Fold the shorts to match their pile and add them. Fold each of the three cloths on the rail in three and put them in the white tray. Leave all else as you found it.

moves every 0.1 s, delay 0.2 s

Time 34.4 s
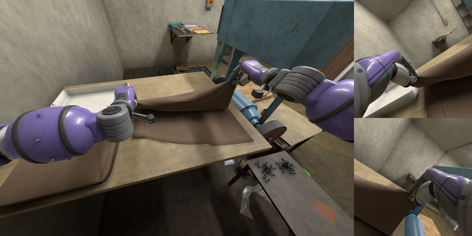C546 R561563363486580559481439577000t517545622i520559626m504557624r488553622e620548259 L457578346486580559519560423000t515455622i521442626m504444625r487449622e399548269 E494546

R506519475503499501500 L502510488504500501500e501506498
R506519475503499501500 L503510488504500501500
R505519475503500501500 L503510489503500501500
R505519477 L503511489502500501500
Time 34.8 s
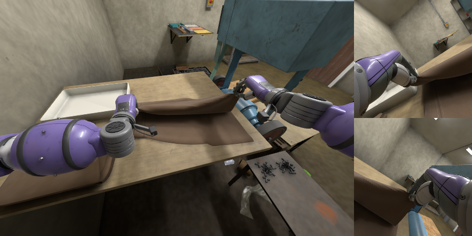C546 R564571352484576563481435574000t517545622i520559626m504557624r488553622e625543249 L458582341485576563518565426000t515455622i521442626m504444625r487449622e399551268 E494546

R505519477502500501500 L503511489503499501500
R506518477503500501500 L503510489503500501500
R506518477503500501500 L503510489503500501500
R506519476503500500500 L502511488
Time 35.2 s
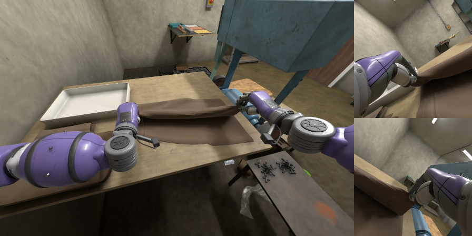C546 R566579342484574566482432572000t517545622i520559626m504557624r488553622e627535243 L460586336483573566518568429000t515455622i521442626m504444625r487449622e400555267 E494546

R505518476503500501500 L503511489503500500500
R505518476503500501500 L502511489503500501500
R506519476 L502511489503500501500e503506499
R506518477502500500500 L503511489503500501500
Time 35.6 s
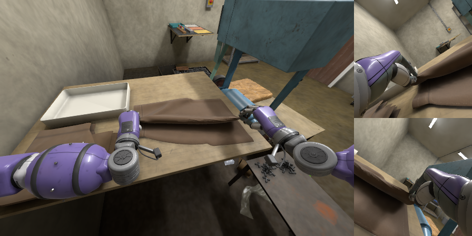C546 R568587332483570569483429568000t517545622i520559626m504557624r488553622e628529241 L461590331483570569517571432000t515455622i521442626m504444625r487449622e400559265 E494546

R505516479503500501500 L503509491
R504513483 L502508492502499500500
R503510488501500500500 L501506494
R502505494
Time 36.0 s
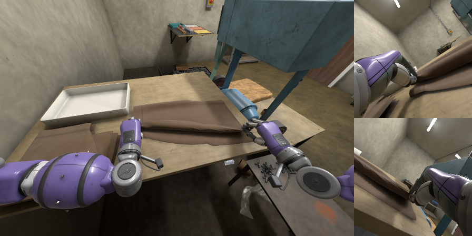C546 R571594323482567572484426565000t517545622i520559626m504557624r488553622e628529241 L462594327482568571516574434000t515455622i521442626m504444625r487449622e402563265 E494546

R501502498
L500500500
hold
hold
hold
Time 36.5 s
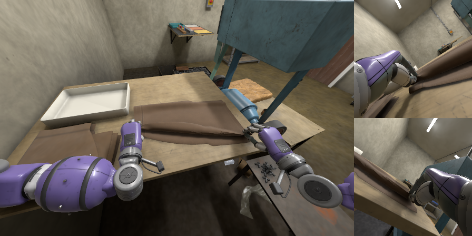C546 R571596320482567572484426565000t517545622i520559626m504557624r488553622e628530240 L462596326482567572517574435000t515455622i521442626m504444625r487449622e402564264 E494546

hold
R500500501 L500500501
R500501503 L499501502
R500502506 L499502503
R499502508 L499502504
R499501509 L499502504
R499502509 L499502504
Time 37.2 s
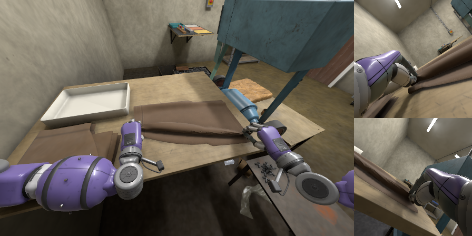C546 R571596322482567572484426565000t517545622i520559626m504557624r488553622e628531240 L462596327482567572517574435000t515455622i521442626m504444625r487449622e402564264 E494546

R499502506 L499501503
R499502504 L499501502
hold
R500500501
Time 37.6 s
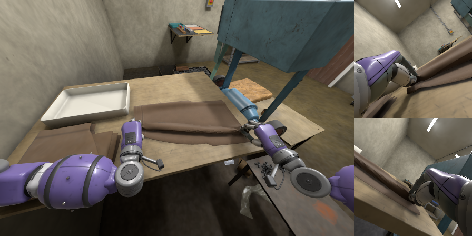C546 R571597325482567572484426565000t517545622i520559626m504557624r488553622e628534240 L462597328482567572517574435000t515455622i521442626m504444625r487449622e402564264 E494546

hold
L500500501
R500499502
R498494507 L499497504
R497489514499500500500 L498494507499501500500
R495482522498500499500 L497489512498501500500
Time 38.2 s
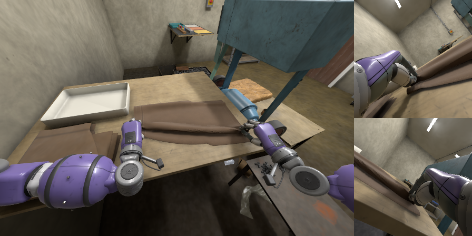C546 R571597326482567572484426565000t517545622i520559626m504557624r488553622e628535240 L462597329482567572517574435000t515455622i521442626m504444625r487449622e402564264 E494546

R493476529497500499500 L496486515497500499500
R492472533496500499500 L495484517496500499500e497485506
R492470534496500499500 L495483518497500499500e497483506
R492469534497500499500 L495483518497500499500
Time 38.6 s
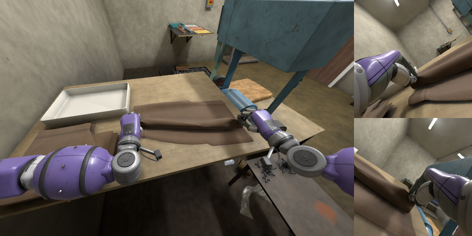C546 R568589336483570570483428568000t517545622i520559626m504557624r488553622e628535241 L460592334483570570517572432000t515455622i521442626m504444625r487449622e401561265 E494546

R491468534497500499500 L495483519497500499500
R492468534497500500500 L495484519496500499500
R492469534497500500500 L495483518496500499500
R492470533497500499500 L495483518497500499500
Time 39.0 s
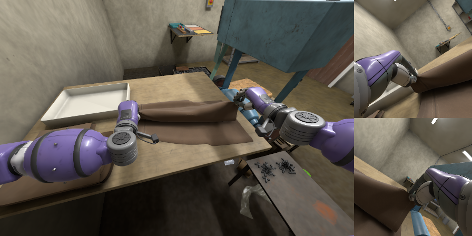C546 R564576351484574566482432572000t517545622i520559626m504557624r488553622e626542246 L458585342484573566518568429000t515455622i521442626m504444625r487449622e400555267 E494546

R492469533497500499500 L496484518497500499500
R492468533497500499500 L496483518497500499500e501485507
R492468532497500499500e485495534 L496483518497500500500
R492467532497500499500 L495483518497500500500
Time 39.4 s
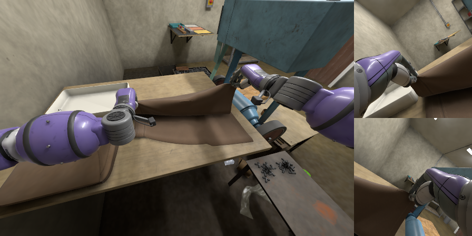C546 R561563365484577562482436575000t517545622i520559626m504556624r488553622e621547257 L456579350485577562519564425000t515455622i521442626m504444625r487449622e399550269 E494546

R493466532497500499500 L495483517497500499500
R493468531497500499500 L495484517497500499500
R494470529498501499500 L496485516497500499500
R495476522498501499500 L497489513498500499500
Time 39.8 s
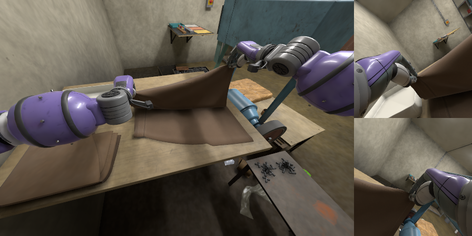C546 R558549379485580558480440578000t517545622i520559626m504556624r488553622e614544272 L454571357485580558519560423000t515455622i521442626m504444625r487449622e400544271 E494546

R496482516 L498491509498500499500
R498490508 L499495505
R500496503500500500500
hold
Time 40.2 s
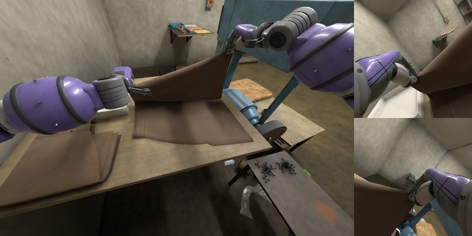C546 R555540387486582555480443580000t517545622i520559626m504556624r488553622e606540282 L453567362486582555520557420000t515455622i521442626m504444625r487449622e401541273 E494546

hold
hold
hold
hold
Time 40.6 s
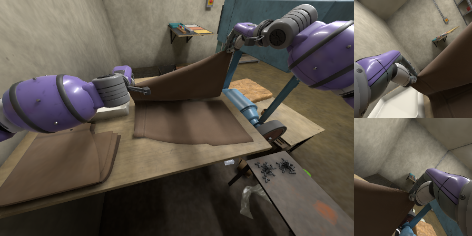C546 R555539388486582555480443580000t517545622i520559626m504556624r488553622e605540283 L453567362486582555520557420000t515455622i521442626m504444625r487449622e401541273 E494546

L499501500
hold
hold
hold
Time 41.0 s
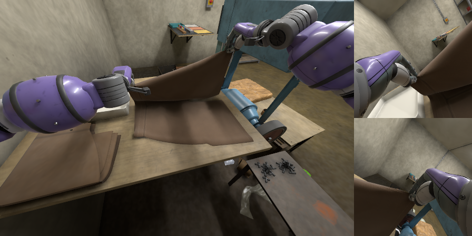C546 R555539388486582555480443580000t517545622i520559626m504556624r488553622e605540283 L453567362486582555520557420000t515455622i521442626m504444625r487449622e401541273 E494546

R500501499
R500506498 L500503499
R501513496 L501506498
R502520492501500500500 L501510496501500501500
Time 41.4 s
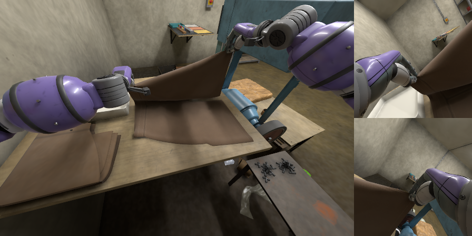C546 R555540387486582555480443580000t517545622i520559626m504556624r488553622e606540283 L453567362486582556520557420000t515455622i521442626m504444625r487449622e401541273 E494546

R503525488 L502512494e499504498
R504527485502500501500 L502513492502500500500e498504497
R504527482503500501500 L502514491503500500500
R505528479503500501500 L502515490503500501500
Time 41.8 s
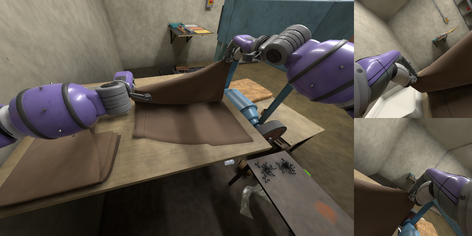C546 R556549384486581556480442579000t517545622i520559626m504556624r488553622e609544279 L453572360486581556520558421000t515455622i521442626m504444625r487449622e401543273 E494546

R505527478 L503514489502500501500
R506525476502499501500 L503513488502500501500
R507525474503500501500 L503513487503500501500
R507522473503500501500 L503512486503500501500
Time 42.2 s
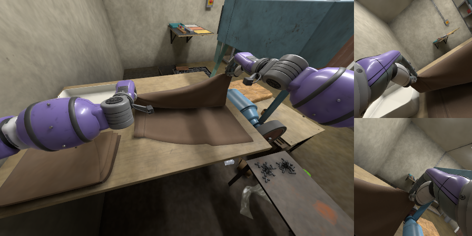C546 R558560375485579560481439577000t517545622i520559626m504556624r488553622e614548269 L454577356485579560519561423000t515455622i521442626m504444625r487449622e400547271 E494546

R506520473502500500500 L503511486503500500500
R505515477502500500500 L503508489502500500500
R504510483e508493485 L502506492
R502505491 L501503496
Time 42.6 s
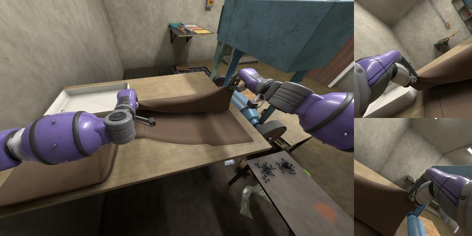C546 R561569364485576563482435574000t517545622i520559626m504556624r488553622e620550258 L456582350485576563518565426000t515455622i521442626m504444625r487449622e400551269 E494546

hold
hold
hold
hold
L500500500501500500500
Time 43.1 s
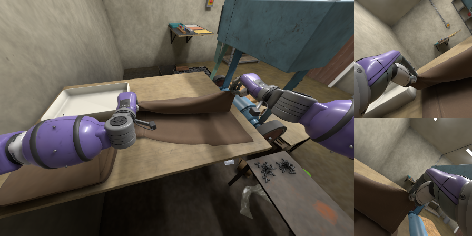C546 R562571360485576563482435574000t517545622i520559626m504556624r488553622e622548254 L456583349484576563518565426000t515455622i521442626m504444625r487449622e400552268 E494546

hold
hold
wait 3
R501505496501500500500 L501502498e500498501
R503510492 L501504495501500501500
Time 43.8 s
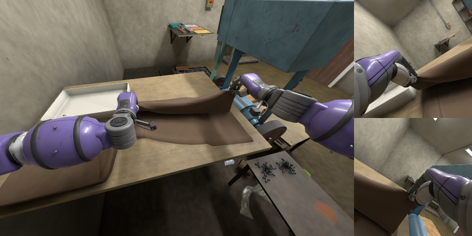C546 R562571360485576563482435574000t517545622i520559626m504556624r488553622e622548254 L456583349485575564518566427000t515455622i521442626m504444625r487449622e400552268 E494546

R504515487502500501500 L502506492502500501500
R504518483503500501500 L502509490502500501500
R504521479503500501500 L503511488503500501500
R505521478503500500500 L503510487
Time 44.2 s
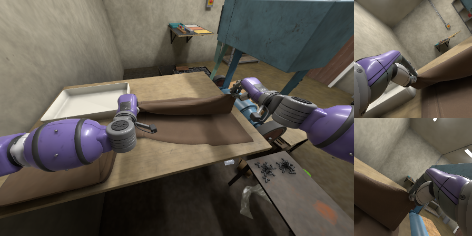C546 R563575357484575565482433572000t517545622i520559626m504556624r488553622e623548251 L457585347484574565518567428000t515455622i521442626m504444625r487449622e400553268 E494546

R505520478502500500500 L504510487503500500500
R506519478502500501500 L503510487503500500500
R506519477503500501500 L503510486503500501500e502507498
R506518477503500501500 L503509486503499501500e502506499
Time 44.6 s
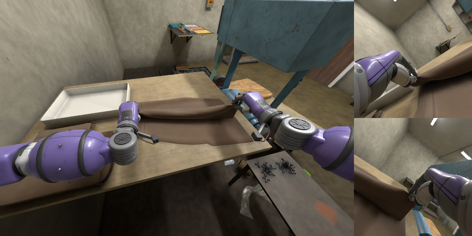C546 R565583348484572568483430570000t517545622i520559626m504556624r488553622e625548244 L458589342483572568517570431000t515455622i521442626m504444625r487449622e400557267 E494546

R506517476503500501500 L504510486503500501500
R506516475503499501500 L504510485503500501500
R506515476503499501500 L504508485503500501500
R507513478503500500500 L504508485503500501500
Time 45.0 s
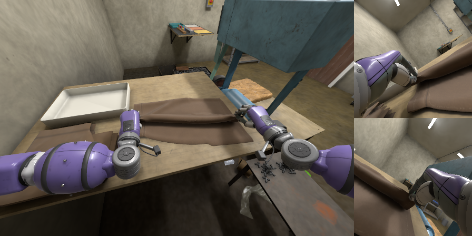C546 R568591338483568571484427566000t517545622i520559626m504556624r488553622e627543240 L459593336482568571516573434000t515455622i521442626m504444625r487449622e401560265 E494546

R506511481503500500500 L504507488503500501500
R504507486 L503505492
R503504493 L501503496
L500501498
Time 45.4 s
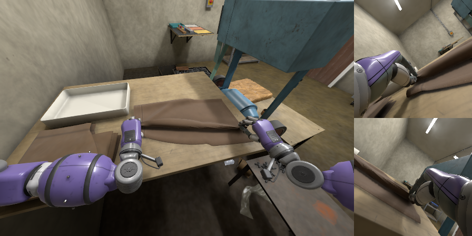C546 R570596329481565574484424563000t517545621i520559626m504556624r488553622e628538239 L461596330482565574515576437000t515455622i521442626m504444625r487449622e402565264 E494546

hold
R500500500
hold
hold
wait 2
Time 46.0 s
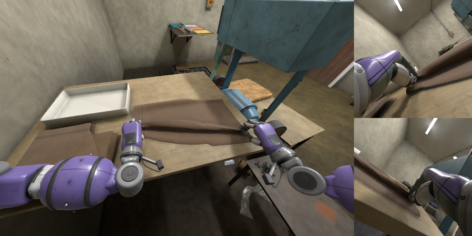C546 R571597327481565574484424563000t517545621i520559626m504556624r488553622e628537240 L462597329482564574515576437000t515455622i521442626m504444625r487449622e402565263 E494546

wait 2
R500499500t502520490i500481493m500495498 L499499500t504478489i498519492m501507496
Rt500508496i500490496m500500499r500505500 Lt502491495i499509496m500501498r500494500
R500498499t498490502i500502499m500507501r500511500 L500498499t501509501i500497499m500492500r500490500
R501498499t498482503i499508500m500511502r500509499 Lt501518502i501491499m500489500r500485500
R501498499499500500500t498480503i500510500m500510502r500509500 L500498499t501520503i500489500m500489501
R500498499t499487501i500507500m500505500r500506500 L500498500499500499500t500513502i500492501m500494501r500493500
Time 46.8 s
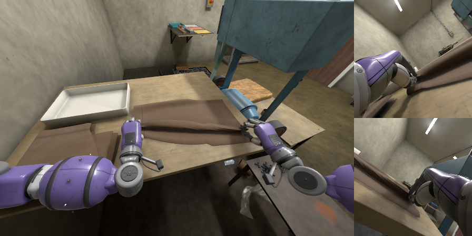C546 R571597327481565574484424563004t516541622i521559625m504561624r488560622e628537240 L461596329481564574515576437003t515459622i521442625m504440624r487442622e402565263 E494546

R500498499t500496500i500502500m500501500 L500498500t500504500i500498500m500499500
R500498499 L501499499
L501498499i500501500m500501500e501497503
R500499500499500500500
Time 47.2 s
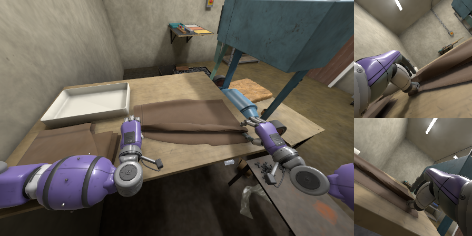C546 R571596327482565574484424563027t515526624i521568625m504568625r488567621e628534241 L461596329482565574516576437027t515474624i521432625m504432625r487433622e402565263 E494546

R500499500
hold
hold
hold
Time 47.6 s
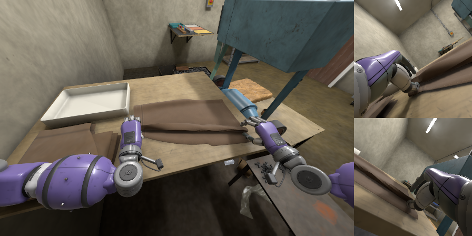C546 R571595326481566573484425564026t515526624i521567625m504567626r488568621e628533242 L462595329482565574516576437026t515474624i521433625m504433625r487432622e402564264 E494546

hold
R501500497 L501499497499500500500
R502499493499500500500 L501499494
R502499490 L502499491498500500500
R503499487498500499500 L503500488498500500500
R504499485497500499500 L503500486498500499500
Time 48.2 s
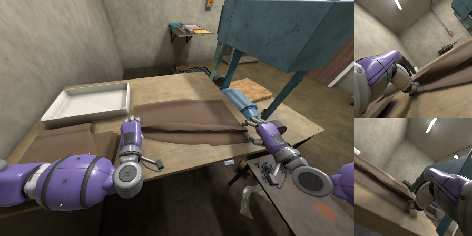C546 R572595325482566573484425564026t515526624i521567625m504567626r488568621e627530243 L462595327482566573516575436026t515474624i521433625m504433625r487432622e402564264 E494546

R504499485 L503499486497500499500
R503499484498500499500 L504499486
R504499484497500499500 L504499486498500500500
R503499485 L504499486497500499500
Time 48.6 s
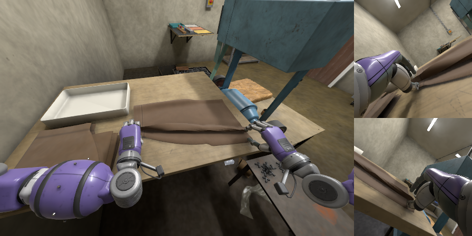C546 R573595319482568571483427566026t515526624i521567625m504567626r488568621e626522246 L463595322483569571517573433026t515474624i521433625m504433625r487432622e402565263 E494546

R503499487498500500500 L503499487
R503499489498500500500 L503499490498500500500
R502499492 L501500493e501507495
R501500496
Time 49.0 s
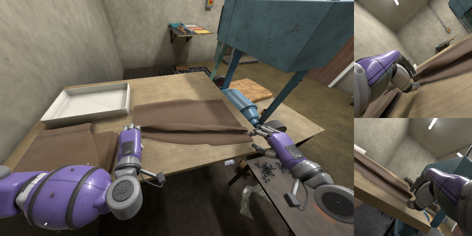C546 R575594312483571568483429569026t515526624i521567625m504567626r488568621e625516249 L465594316483571568517570431026t515474624i521433625m504433625r487432622e402567262 E494546

L500500499
hold
hold
hold
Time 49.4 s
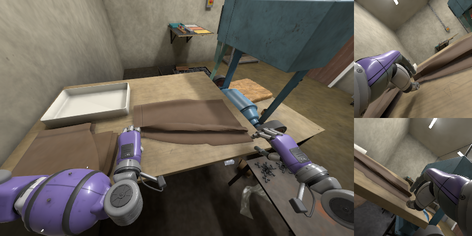C546 R575594310483572568483430569026t515526624i521567625m504567626r488568621e624514250 L465594314483572568517570430026t515474624i521433625m504433625r487432622e402569260 E494546

hold
R499494501497500499500t500495500i500506500m500506500r500506500 L503494501497500499500t500506500i500494500m500494500r500494500e501502499
R498487502494500498500t500489500i500511500m500511500r500511500 L505487503494500498500t500512500i500488500m500488500r500489500e503504499
R497480504490500498500t500484500i500516500m500515500r500512500 L508480505491500498500t500516500i500484500m500485500r500485500e506499508
R496476506488500497500t500483500i500516500m500516500r500514500 L511476506489500497500t500517500i500484500m500484500r500484500e510493517
R495478507487500497500i500511500r500512500 L514476507487500497500i500489500m500489500r500488500
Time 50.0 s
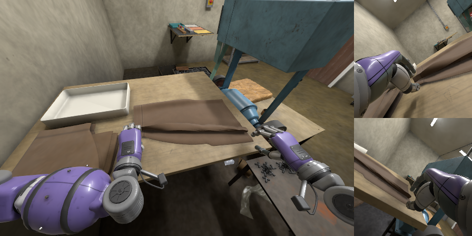C546 R575592311484575565482433572036t515522624i521573625m504573626r488573622e622508251 L466592314484575564518566427037t515479624i521427625m504427625r487427622e403570260 E494546

R497487506491500498500 L514481507487500497500
R499495503496500499500r500504500 L509489505491500498500
hold
hold
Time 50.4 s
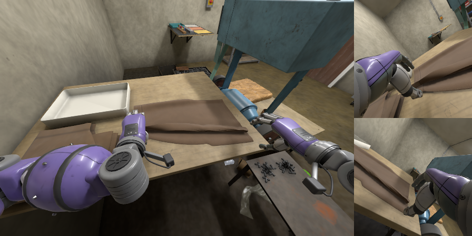C546 R573584313487585551479447582068t515505624i521589625m504588626r488589622e612489254 L472583317488586550521551417069t515495624i521411626m504411625r487411622e408567268 E494546

L500500500
R499500501e502501497 L501500500
R497499506e505504494 L506500504498500499500
R495498513499500500500e506506494 L512499508494500498500
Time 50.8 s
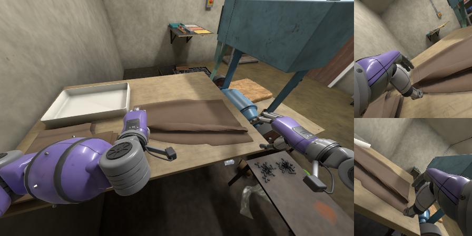C546 R573584313487585551479448583069t515504624i521589625m504589626r488590622e612488254 L473582317488587547521549415070t515496624i521411626m504411625r487410622e409567269 E494546

R491497522498500499500e503506501 L518499513491500498500
R488497528e503508506 L523499517488500497500
R487497531498500499500e502510509 L526498519486500497500
R487496533e497506515 L529498520486500496500
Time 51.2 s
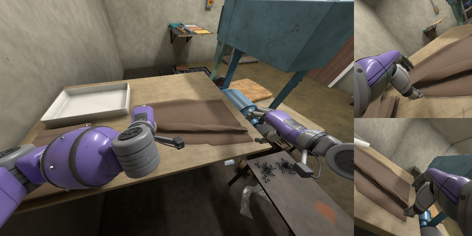C546 R570583320488586549479449584069t515504624i521589625m504589626r488590622e613490253 L478582321490592538522540411070t515496624i521411626m504411625r487410622e414567273 E494546

R487495532498500500500 L528498520486500496500
R487496529498500499500 L525499518487501497500
R489497524 L520499515490501497500
R492498517500500500500 L515500511493500498500e515494508
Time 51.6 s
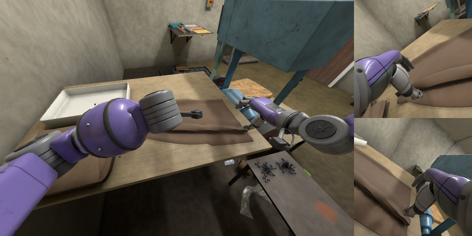C546 R565581333488588546479452585069t515504624i521589625m504589626r488590622e612492259 L490582328495598518524518405070t515496624i521411626m504411625r487410622e427565282 E494546

R496498509 L508500505
hold
R500500500500500500500 L500500500500500499500
hold
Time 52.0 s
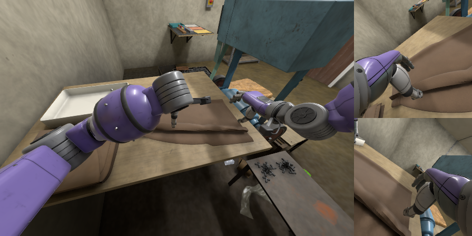C546 R562580339489588546479453586069t515504624i521589625m504589626r488590622e608492265 L496582332497600509524509403070t515496624i521411626m504411625r487410622e435563285 E494546

hold
hold
Re511510493
Re521521486
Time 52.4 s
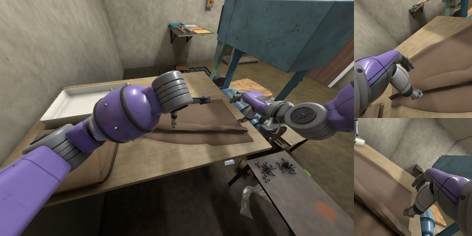C546 R562580339489588546479453586069t515504624i521589625m504589626r488590622e608492265 L496582332498600509524509403070t515496624i521411626m504411625r487410622e435563285 E494546

Re525529482
Re524531481 L500500500
Re520531483
Re517532484
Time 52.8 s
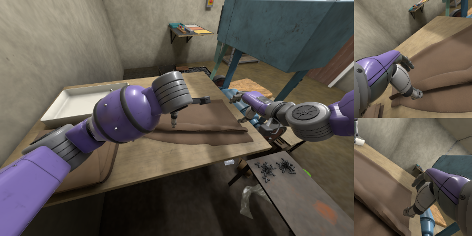C546 R562581339489588546479453586069t515504624i521589625m504589626r488590622e615500261 L496582332498600509524509403070t515496624i521411626m504411625r487410622e434564285 E494546

Re515532484
R500500500e512532486
Re510531487
Re507527490
